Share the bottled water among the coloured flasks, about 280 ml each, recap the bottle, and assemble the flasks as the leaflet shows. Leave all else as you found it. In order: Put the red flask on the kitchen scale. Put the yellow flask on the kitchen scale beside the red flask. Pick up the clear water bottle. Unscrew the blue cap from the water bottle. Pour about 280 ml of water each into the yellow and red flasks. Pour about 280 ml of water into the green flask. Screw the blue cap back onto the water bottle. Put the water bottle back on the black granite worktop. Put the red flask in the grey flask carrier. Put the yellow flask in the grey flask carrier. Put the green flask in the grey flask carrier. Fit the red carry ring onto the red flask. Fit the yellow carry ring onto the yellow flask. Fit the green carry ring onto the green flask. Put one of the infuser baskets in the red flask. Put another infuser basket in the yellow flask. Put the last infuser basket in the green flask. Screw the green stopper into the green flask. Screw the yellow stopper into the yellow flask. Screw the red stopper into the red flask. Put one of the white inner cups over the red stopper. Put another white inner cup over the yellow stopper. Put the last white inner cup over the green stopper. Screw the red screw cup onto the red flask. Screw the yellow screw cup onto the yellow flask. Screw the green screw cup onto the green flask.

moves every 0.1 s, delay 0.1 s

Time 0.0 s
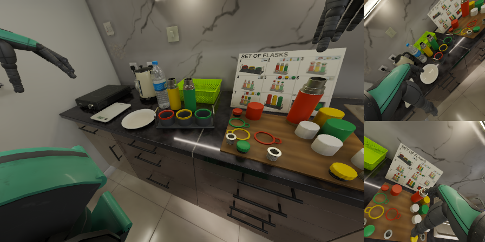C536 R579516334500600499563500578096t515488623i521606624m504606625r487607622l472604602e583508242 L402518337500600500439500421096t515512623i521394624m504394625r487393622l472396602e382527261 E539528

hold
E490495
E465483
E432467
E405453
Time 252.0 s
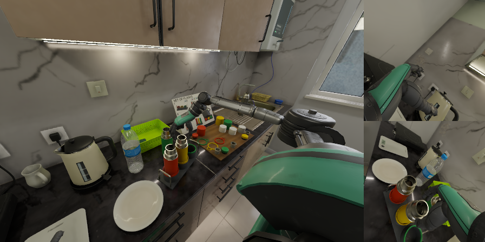C529 R501591377500600501400500493065t516506624i523587625m506587625r490540560l479540555e584545325 L418590278480486597588542524096t515512623i522395624m504394625r487393621l472395602e420596162 E461527

R472485527r500500502l500500502e465499521 L514487513497508517500
R468495531r500500502e457502522 L514488513497508518500
R467501532r500500502 L515490512496507518500
R470503529r500500502l501500502 L516492511496506517500
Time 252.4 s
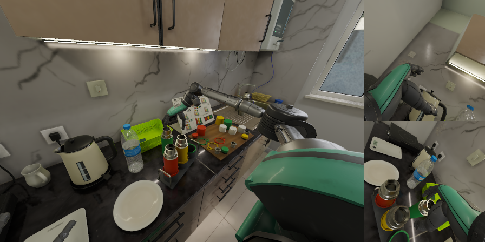C529 R489586389500600500400500493069t515505624i524589626m506589625r490541563l478540558e567545334 L425585284495488599576564512096t515512623i522395624m504394625r487393621l472395602e415594164 E461527

R478504521r500500502 L516495510495506517500
R486503513r500500502 L515496509495506518500
R493501506 L514498509495505518500
R498500502 L513500509494504518500
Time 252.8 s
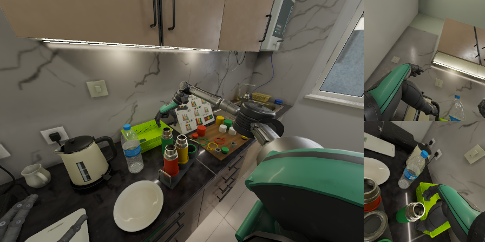C529 R481588397500600500400500493069t515505624i524589626m506589625r490541566l479540559e555546336 L432583288505495600557582501096t515512623i522395624m504394625r487393621l472395602e412592166 E461527

R501500501500500500500 L512502508494503518500
R501500500 L511503508494503518500
L509506508494503518500e490493504
L508507508493502518500e490493504
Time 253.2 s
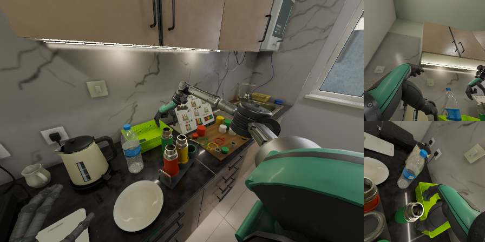C529 R481588397500600500400500493069t515505624i524589626m506589625r490540566l479540559e555546337 L436584292509505599536593492096t515512623i522395624m504394625r487393621l472395602e409590166 E461527

L506508507493501518500
L505508507493501517500
L502509507493500517500
L501511506492499518500
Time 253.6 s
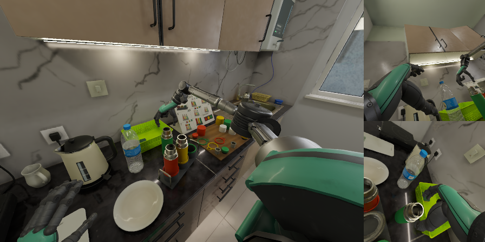C529 R481588397500600500400500493069t515505624i524589626m506589625r490540566l479540559e555546337 L439589295508519598507598480096t515512623i522395624m504394625r487393621l472395602e406587168 E461527

L499512506492499518500
L497512506493499517500
L495513505493498517500
L493513504492497517500
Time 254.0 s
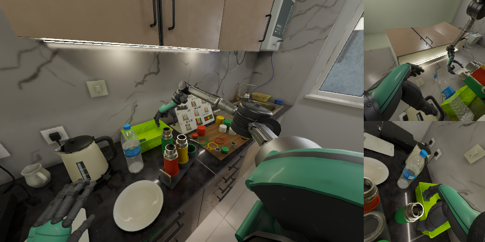C529 R481588397500600500400500493069t515505624i524589626m506589625r490540566l479540559e555546337 L438595298499531595482594469096t515512623i522395624m504394625r487393621l472395602e405586168 E461527

L492513504492496517500
L490513504492496517500
L488512503492496517500e505503497
L485511502492495517500e507505496
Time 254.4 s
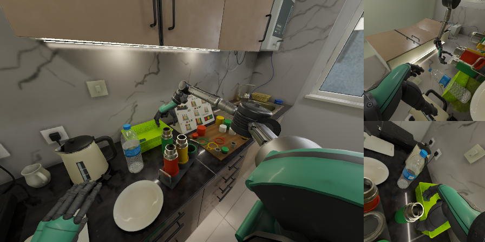C529 R481588397500600500400500493069t515505624i524589626m506589625r490540566l479540559e555546337 L433601300485540590462582457096t515512623i522395624m504394625r487393621l472395602e407587166 E461527

L483511502492494517500
L482511502493494517500
L480509501493494517500
L477509500492493517500
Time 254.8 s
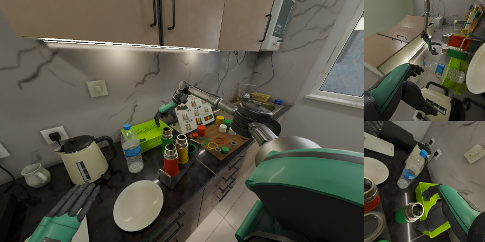C529 R481587397500600500400500493069t515505624i524589626m506589625r490540566l479540559e555546337 L425605300467544584448565445096t515512623i522395624m504394625r487393621l472395602e407587166 E461527

L476509499492492516500
L475508497492492516500
L475505496492492516500
L474503496492491516500
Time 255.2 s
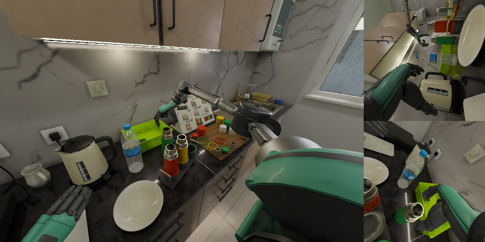C529 R481588397500600500400500493069t515505624i524589626m506589625r490540566l479540559e555546336 L414609299448543574441545432096t515512623i522395624m504394625r487393621l472395602e399579169 E461527

L473501495493490516500
L472500494493490516500
L471499493493490515500
L471498493493490515500
